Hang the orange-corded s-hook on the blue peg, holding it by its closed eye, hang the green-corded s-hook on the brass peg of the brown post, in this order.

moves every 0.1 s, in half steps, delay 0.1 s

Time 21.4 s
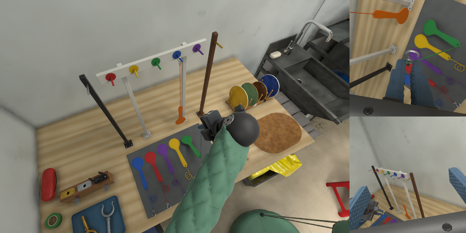C559 R641534348409507540540503591110e710634390 L517643324468584543550554432010e479622190

L481438534517470486500
L481440536521470486500
L483440538523472488500
L485442538525474490500
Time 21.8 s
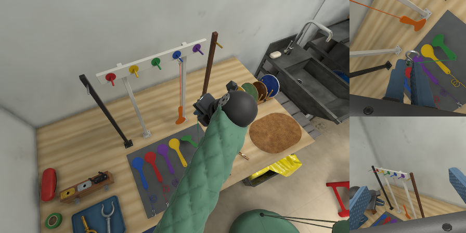C559 R641534348409507540540503592110e710634390 L513630332468583546570554452010e481620197

L491442537525476490500
L496442539527476487500
L504446540529478487500
L512448541529480487500
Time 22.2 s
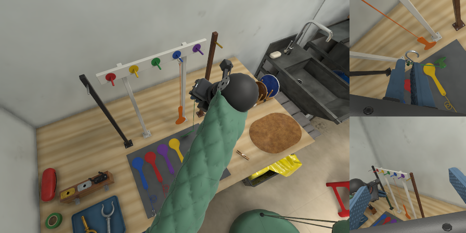C559 R641534348409507540540503591110e710634390 L511618341466577554582553476010e483619203

L524454542529480487500
L534460541529480487500
L544468538531482487500
L549474532531484485500
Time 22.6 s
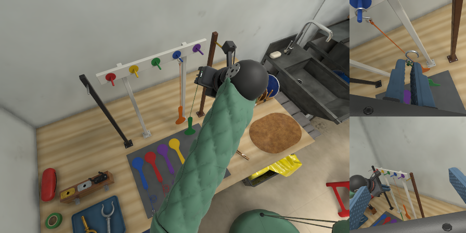C559 R641534348409507540540503592110e711634390 L516609351465568564589546500010e486621211

L555482529529484483500e527542550
L557484529526482481500
L559486531526482481500
L557488533526484479500
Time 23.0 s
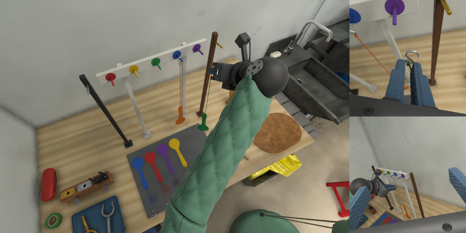C559 R641534348409507540540503591110e711633390 L527605358464559573593531520010e491628220

L550490535524486480500
L538492537520486480500
L518494537514488483500
L497498532511490487500
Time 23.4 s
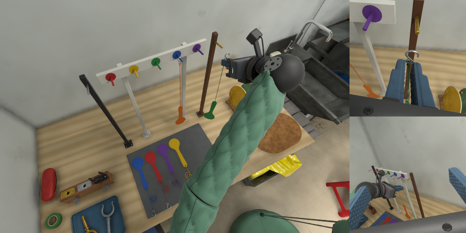C559 R641534348409507540540503591110e711633390 L538603366464552578593512535010e498635230

L490500525509492489500
L492500517507494491500
L497498506
hold
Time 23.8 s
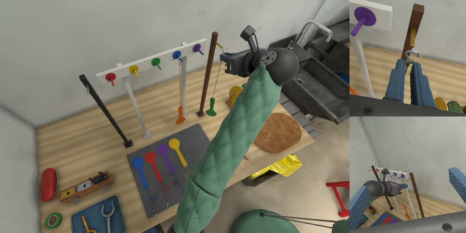C559 R641534348409507540540503591110e711633390 L537604373464550579591501541010e502638234

hold
L502496496500500498500
hold
L498498502
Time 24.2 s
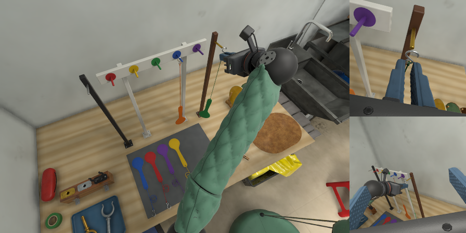C559 R641534348409507540540503592110e711633390 L537604373464550579591500541010e502639235

L495498507
L493498511
L493500513e501484506
L493500515e496474502
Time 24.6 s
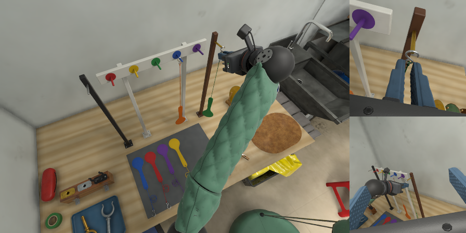C559 R641534348409507540540503592110e711633390 L536604375464550579591500542010e503638235

L491498515e499470506
L493498513e503484508
L495498511e507494511
L497498506
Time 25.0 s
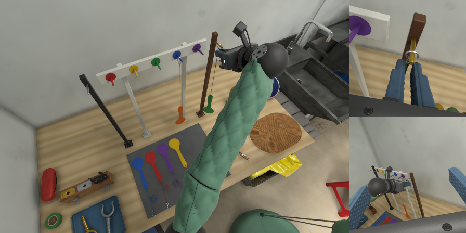C559 R641534348409507540540503592110e711633390 L534605379464550579591500542010e501633235

L500500500
hold
hold
hold
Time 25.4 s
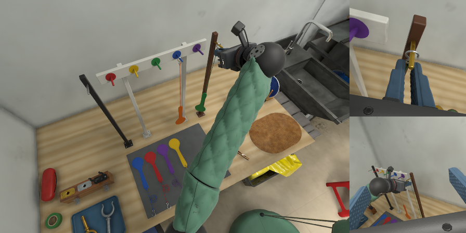C559 R641534348409507540540503592110e711633390 L533606380464550579591500541010e502633236

hold
hold
L500498496500500500540
L502498496500500500540
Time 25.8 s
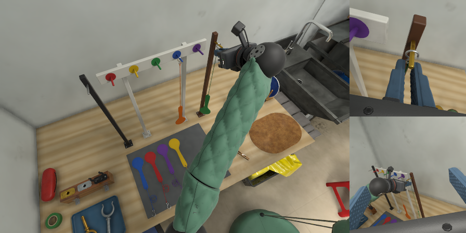C559 R641534348409507540540503592110e711633390 L533606380464550579591500541010e502633236

L502498496500500500540
L502498496500500500540
L502496496500500500521
hold
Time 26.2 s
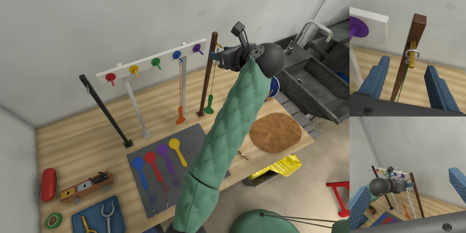C559 R641534348409507540540503592110e711633390 L533606380464550579591500541057e502633235

L503494494
L507488485
L511478471
L520464454
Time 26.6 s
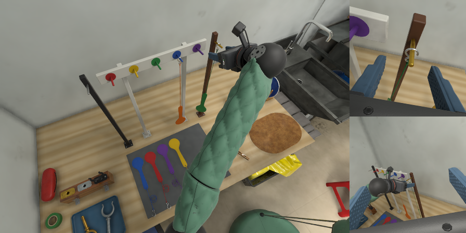C559 R641534348409507540540503592110e711633390 L534605379464550579591500541060e501633235

L529450443
L531432441
L527420445
L525412447
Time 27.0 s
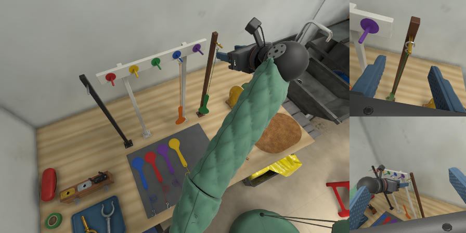C559 R641534348409507540540503592110e711633390 L539595369464550579591500541060e499628232

L524416452
L517438464
L512460475
L505482487
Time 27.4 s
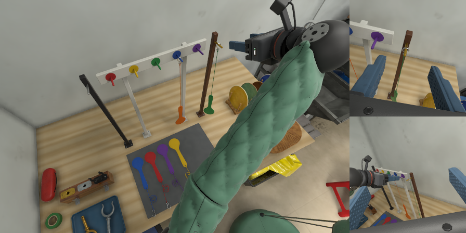C559 R641534348409507540540503592110e711633390 L543579359464550579591500541060e497618232

hold
hold
hold
hold
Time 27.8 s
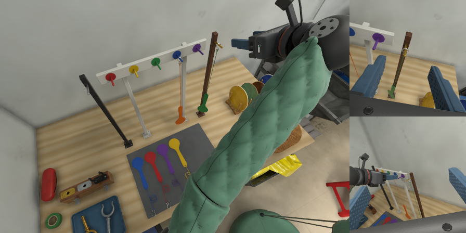C559 R641534348409507540540503592110e711633390 L543577358464550579591500541060e497617231

hold
hold
L502496496
hold
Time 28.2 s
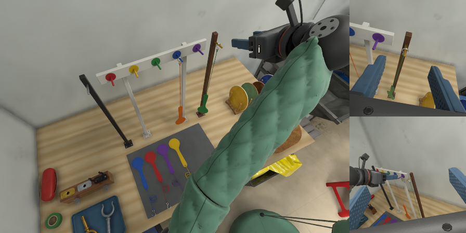C559 R641534348409507540540503592110e711633390 L543577358464550579591500541060e497617231

hold
hold
hold
hold
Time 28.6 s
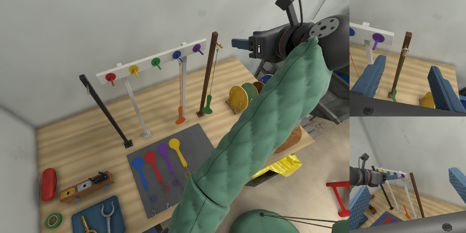C559 R641534348409507540540503592110e711633390 L543577358464550579591500541060e497617231

hold
hold
hold
hold
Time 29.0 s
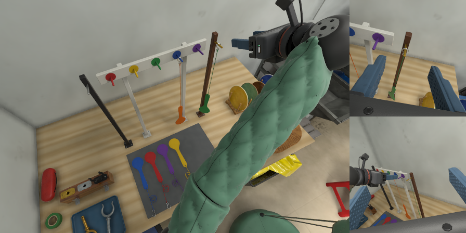C559 R641534348409507540540503592110e711633390 L543577358464550579591500541060e497617231

hold
hold
hold
hold
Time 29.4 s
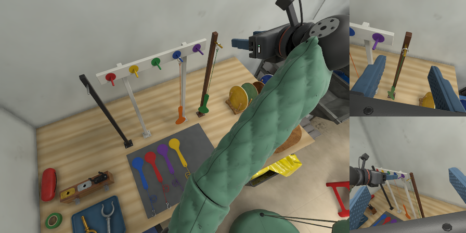C559 R641534348409507540540503592110e711633390 L543577358464550579591500541060e497617231

hold
hold
hold
hold
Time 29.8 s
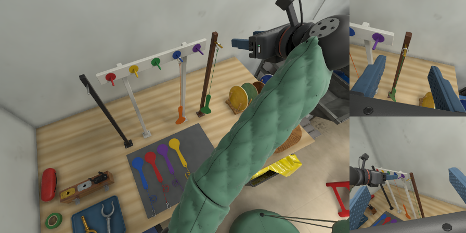C559 R641534348409507540540503592110e711633390 L543577358464550579591500541060e497617231

hold
hold
hold
hold
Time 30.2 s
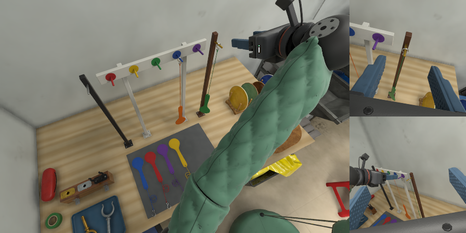C559 R641534348409507540540503592110e711633390 L543577358464550579591500541060e497617231

hold
hold
hold
hold
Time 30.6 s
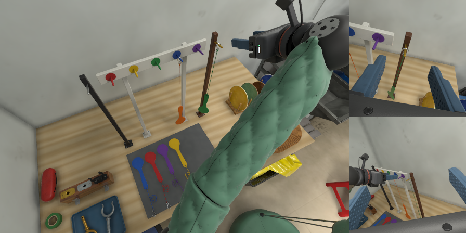C559 R641534348409507540540503592110e711633390 L543577358464550579591500541060e497617231

hold
hold
hold
hold
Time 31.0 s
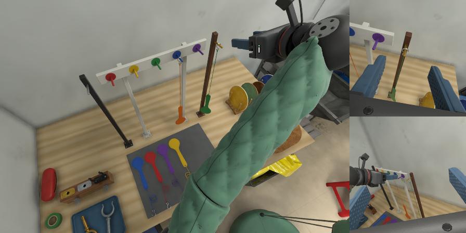C559 R641534348409507540540503592110e711633390 L543577358464550579591500541060e497617231

hold
hold
hold
hold
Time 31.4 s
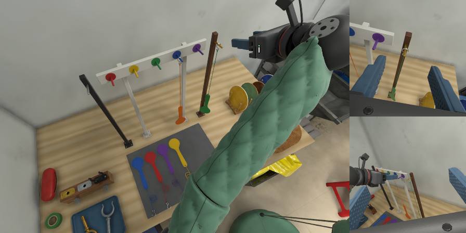C559 R641534348409507540540503592110e711633390 L543577358464550579591500541060e497617231

hold
hold
hold
hold
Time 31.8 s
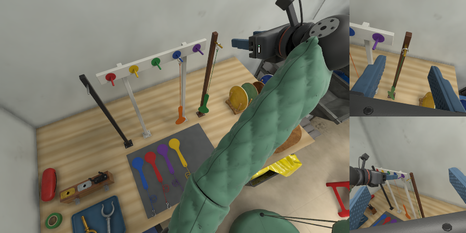C559 R641534348409507540540503592110e711633390 L543577358464550579591500541060e497617231

hold
hold
hold
hold
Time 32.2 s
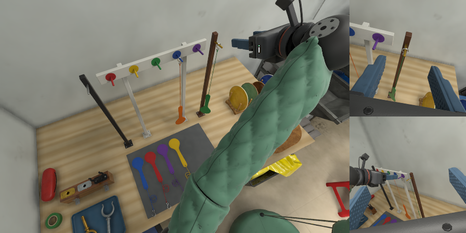C559 R641534348409507540540503592110e711633390 L543577358464550579591500541060e497617231

hold
hold
hold
hold
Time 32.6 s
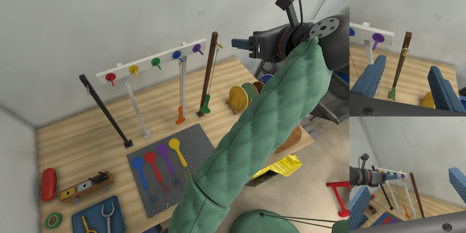C559 R641534348409507540540503592110e711633390 L543577358464550579591500541060e497617231

hold
hold
hold
hold
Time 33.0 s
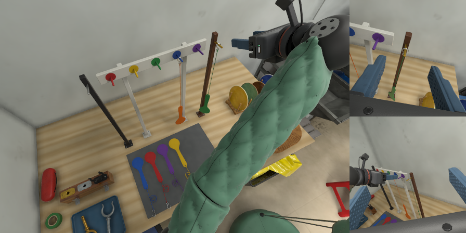C559 R641534348409507540540503592110e711633390 L543577358464550579591500541060e497617231

done
